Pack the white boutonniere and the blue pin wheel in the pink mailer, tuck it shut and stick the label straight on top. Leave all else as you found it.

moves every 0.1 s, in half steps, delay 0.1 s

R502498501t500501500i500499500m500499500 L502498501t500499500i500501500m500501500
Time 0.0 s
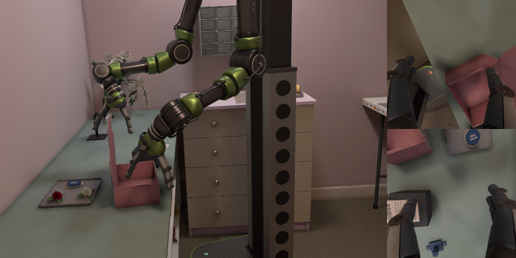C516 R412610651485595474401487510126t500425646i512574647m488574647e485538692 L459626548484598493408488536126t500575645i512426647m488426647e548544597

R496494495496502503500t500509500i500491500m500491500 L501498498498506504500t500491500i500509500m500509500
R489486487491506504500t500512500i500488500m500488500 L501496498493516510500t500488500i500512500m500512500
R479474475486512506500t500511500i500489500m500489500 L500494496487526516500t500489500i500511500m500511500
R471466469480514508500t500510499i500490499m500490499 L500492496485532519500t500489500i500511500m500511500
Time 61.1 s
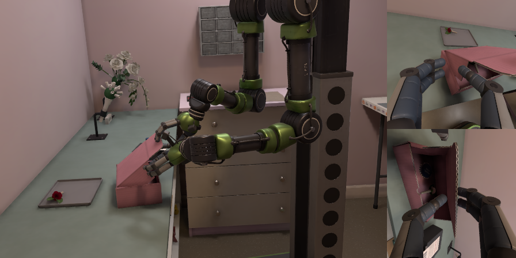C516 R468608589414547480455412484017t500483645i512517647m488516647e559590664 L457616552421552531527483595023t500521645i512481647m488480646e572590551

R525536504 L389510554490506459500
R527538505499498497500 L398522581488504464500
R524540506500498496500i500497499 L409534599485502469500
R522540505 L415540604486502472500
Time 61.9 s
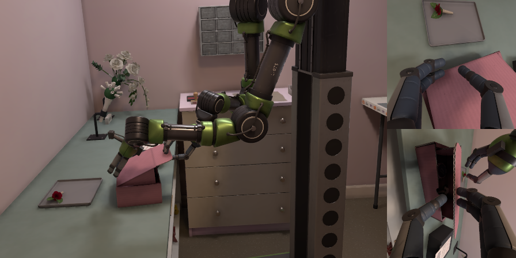C516 R475620590416550480453413484017t500483645i512517647m488516647e562589669 L428626575448581526525486596023t500521645i512481647m488480646e538583550

R506516501 L475514539496500491500
L491506518497500496500
R504502500i500497500
hold
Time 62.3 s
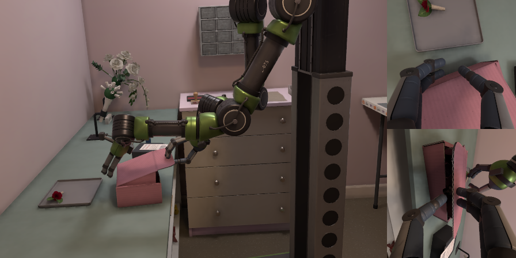C516 R476624590416551480451414483017t500483645i512516646m488516647e562589669 L421629583454586523525487596023t500521645i512481647m488480646e529578553

Ri500496500
L500498500
Rt500499500i500498499m500501500 L503500499
Ri500499499 L507504499
R502506501 L511508501
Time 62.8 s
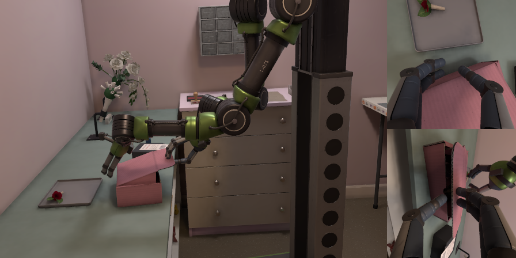C516 R476624590417551480451414483016t500483645i512516647m488516647e562589669 L421630583454586523525488596023t500521645i512481647m488480646e529578553

R502520501501500498500t500499500i500499499m500501500 L512512502
R504532502i500499499 L512514502
R506542501500500496500 L511514501
R506548501 L509510500
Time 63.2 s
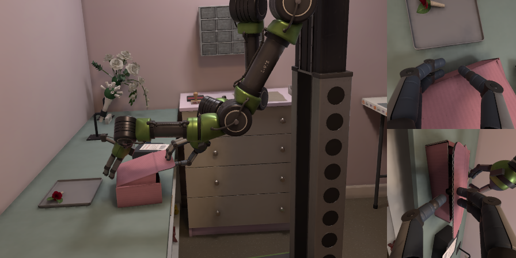C516 R476627590417552480451415483019t500482645i512518646m488517647e562589669 L423632583454586523525488596023t500521645i512481647m488480646e531579553

R506550501500500496500 L506506501
R504550502502500496500 L506502501
R500548500503500495500
R494546499 L506500501
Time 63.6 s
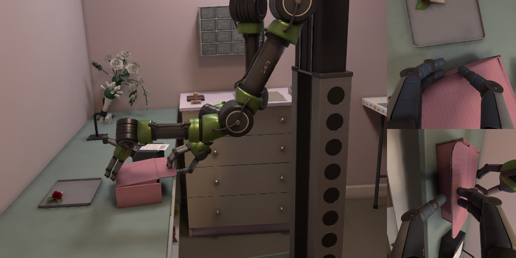C516 R477634590418554480449416483019t500481645i512517646m488518647e563589669 L424633583454586523525488596023t500521645i512481647m488480646e531580553

R486544497i500499500
R480540496498500504500
R475532496497500514500i500499501 Lt500501501
R475522496495500518500
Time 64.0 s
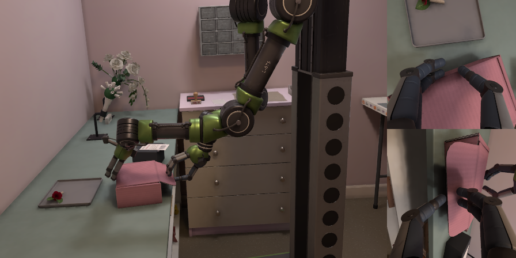C516 R475642590418554481449416483019t500481645i512517646m488518646e561589668 L424633584454586523525488596023t500520645i512481647m488480646e532580553

hold
hold
R491504500499498502500i500501501 Lt500502500
Ri500502502m500500502
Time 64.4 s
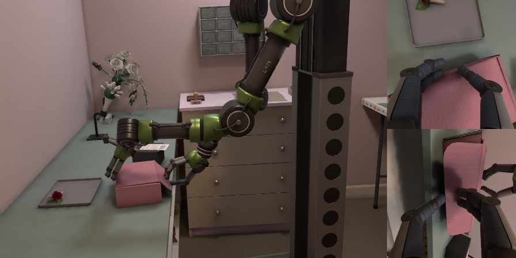C516 R473643589414547480455412484018t500481645i512515646m488517645e562589668 L424633584453585523525488596023t500520646i512481647m488480647e531580553

hold
Ri500503501m500501502
Ri500504501m500501502 Lt500503501
Rt500501500
R492496498498500504500
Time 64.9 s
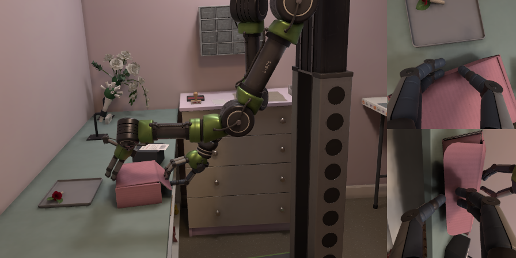C516 R473643589414546479456411484019t500481645i512517646m488517646e562589668 L424633583453585523525488596023t500521645i512481647m488480647e531580553

R489486499497500510500i500503501
R488476498495500513500i500502501m500502503
R486464497495500513500i500499500m500504503
R484456496496500512500t500504500
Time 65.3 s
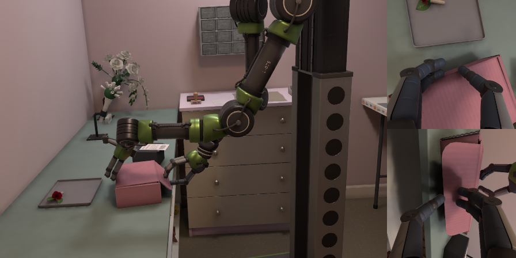C516 R472642589412542479460409485022t500478646i512519647m488515647e563589670 L423633583453585523525488596024t500521646i512481647m488480647e531580553

R481452497i500498499m500505501
R478450495t500506499 Lm500501500
R473450495500500500500t500507498 Lt500503500
R469456495501500494500t500507498m500505502
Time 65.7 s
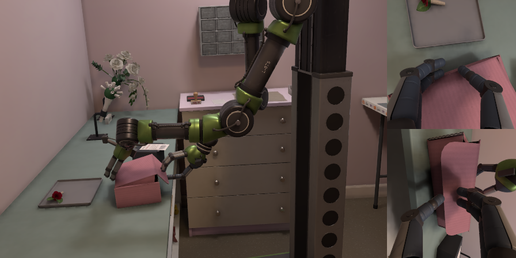C516 R470634589410539479464408486022t500479647i512517647m488517647e562589669 L423632583453585523524488596023t500521646i512481647m488479647e531580553

R470464493502500488500t500507498
R476476494t500506498 Lt500504501
Rt500502499
R492492498t500498500
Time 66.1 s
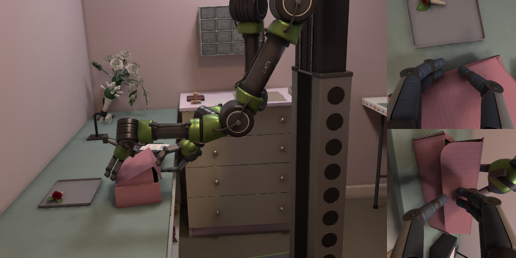C516 R466629588412544479459410485014t500485645i512517647m488514646e560590666 L423632583453585523525488596024t500521645i512481647m488480647e532580553

Rt500496501m500509503
hold
Rm500510503
Rm500511503 Lm500502499
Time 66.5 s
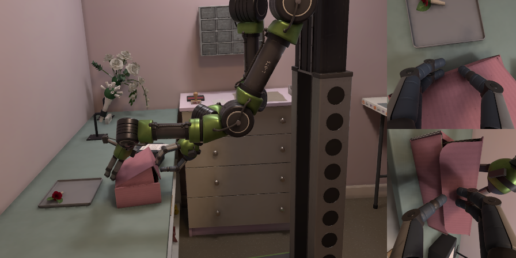C516 R466629588413544479458410485017t500482645i512517647m488514646e560590666 L424632583453585523525488596024t500521645i512481647m488480647e532580553

R496494500m500512503
R492488498m500512503
R488486496
R484486496m500510502 Lm500501500
